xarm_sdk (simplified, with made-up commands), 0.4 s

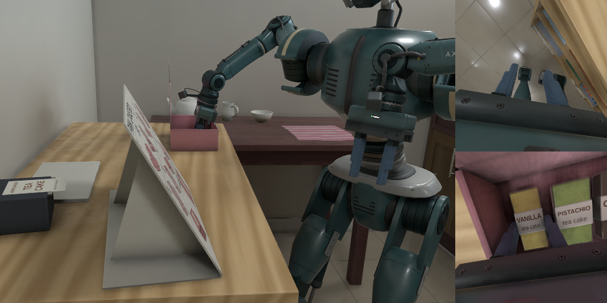R 132 -575 27, 22 -17 -96, -59 -81 0, 44. L 333 158 147, 20 -1 -98, 0 -100 1, 44. Base. Camera 1057 514 405, -68 -68 -28, -72 70 3
right.set_servo_cartesian([131.7, -574.7, 27.2, 179.7, -16.3, -36.1])
right.set_gripper_position(337)
left.set_servo_cartesian([333.1, 158.4, 146.9, 179.7, -11.4, -0.1])
left.set_gripper_position(344)
base.move(0.0, 0.0, 0.0)

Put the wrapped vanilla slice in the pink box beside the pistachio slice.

right.set_servo_cartesian([131.8, -574.7, 29.2, 179.7, -16.2, -36.2])
right.set_gripper_position(421)
left.set_servo_cartesian([344.7, 160.8, 153.8, 175.4, -9.0, 3.4])
left.set_gripper_position(282)
